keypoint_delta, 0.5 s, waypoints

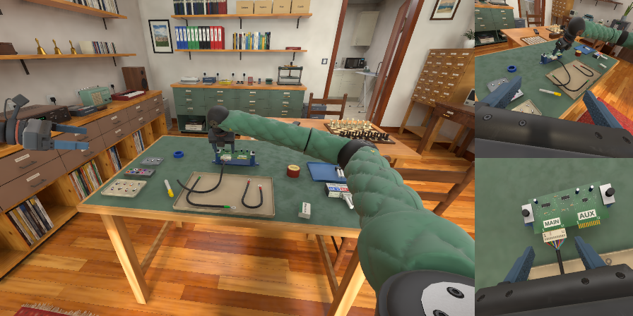R -60 408 844, 6 89 44, 99 0 -12, 72. L -475 235 570, 75 34 56, 57 8 -82, 110. Camera 526, 0 47 88, 100 0 0

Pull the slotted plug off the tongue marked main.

R507564528503498499492500500 L500500500
